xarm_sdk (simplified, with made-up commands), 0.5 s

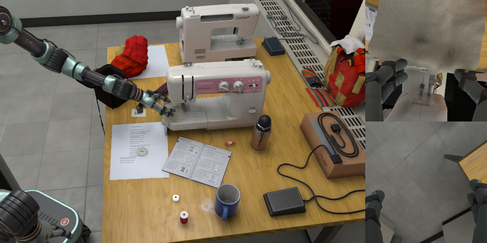R 657 -239 1123, 0 0 -100, 0 100 0, 126, tips 0 -75 146, 12 74 147, -12 74 147. L 569 575 942, 72 47 -51, -60 79 -11, 74, tips 0 53 146, 12 -37 149, -12 -37 147. Camera 1112 -395 1984, -31 63 -72, 89 46 2
right.set_servo_cartesian([656.5, -238.6, 1123.3, -180.0, -0.1, 180.0])
right.set_gripper_position(850)
right.move_thumb(0.0, -74.9, 145.6)
right.move_index(11.5, 73.6, 146.7)
right.move_middle(-11.5, 73.6, 146.7)
left.set_servo_cartesian([569.4, 575.2, 942.1, -167.3, 58.5, -132.2])
left.set_gripper_position(496)
left.move_thumb(0.0, 53.5, 145.6)
left.move_index(11.5, -37.4, 149.0)
left.move_middle(-11.5, -36.9, 146.9)

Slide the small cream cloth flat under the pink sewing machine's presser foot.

right.set_servo_cartesian([656.8, -238.0, 1123.2, -179.9, -0.1, 180.0])
left.set_servo_cartesian([566.4, 575.4, 936.7, -167.5, 58.0, -132.3])
left.set_gripper_position(579)
left.move_thumb(0.0, 66.6, 144.7)
left.move_index(11.5, -36.0, 151.5)
left.move_middle(-11.5, -42.9, 146.4)
